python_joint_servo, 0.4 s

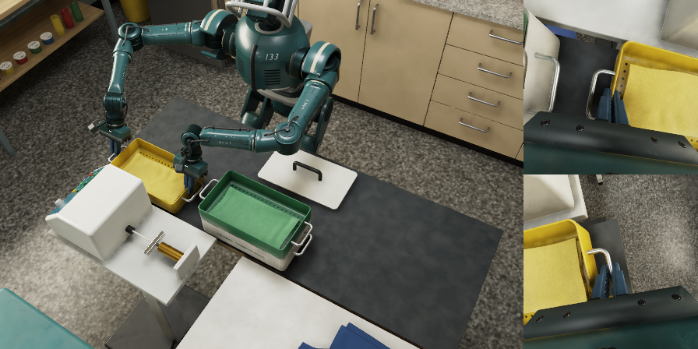R joints 96 59 -105 90 -98 63 -145, 564 -353 43, 35 0 -94, -1 -100 0, 8. L joints 83 8 -85 75 64 -84 66, 569 -15 50, 34 -1 -94, -2 -100 0, 3. Torso joints 299. Base. Camera 1308 813 1420, -52 -36 -77, -52 85 -6
right.servo_j([1.682, 1.027, -1.840, 1.569, -1.711, 1.099, -2.539])
right.gripper.move(0.008)
left.servo_j([1.447, 0.139, -1.484, 1.302, 1.113, -1.459, 1.150])
left.gripper.move(0.003)
torso.move(0.299)
base.move(0.000, 0.000, 0.000)

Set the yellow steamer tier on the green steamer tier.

right.servo_j([1.762, 1.039, -1.793, 1.579, -1.666, 1.213, -2.558])
right.gripper.move(0.000)
left.servo_j([1.518, 0.137, -1.424, 1.306, 1.164, -1.542, 1.126])
left.gripper.move(0.000)
